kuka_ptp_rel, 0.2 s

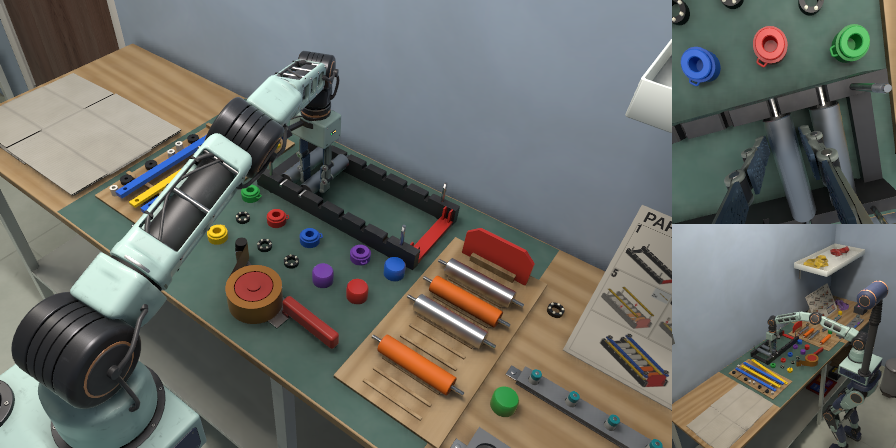R joints -6 71 27 40 -26 72 23, 698 180 58, 0 1 -100, -1 100 1, 43. Torso joints 371. Base. Camera -99 -469 924, 57 42 -70, 61 -79 2

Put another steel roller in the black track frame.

PTP_REL {A1 0.66, A2 -0.94, A3 1.63, A4 0.47, A5 -1.28, A6 0.94, A7 0.48}
GRIP(47.5)
SET_torso({t1 -1.6})
